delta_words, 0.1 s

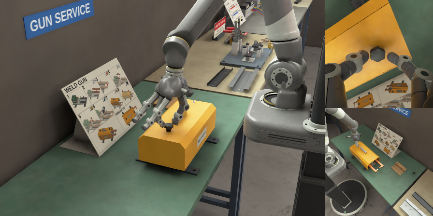R 26 664 1310, -9 99 -6, -83 -11 -55, 34, tips 0 -31 176, 30 121 160, 0 26 178, -30 125 157. Base. Camera 851, 0 42 91, 100 0 0

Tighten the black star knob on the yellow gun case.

R down 11 tipaway 0 close 20t500506500i500503497m500496500r500500500 B500500500
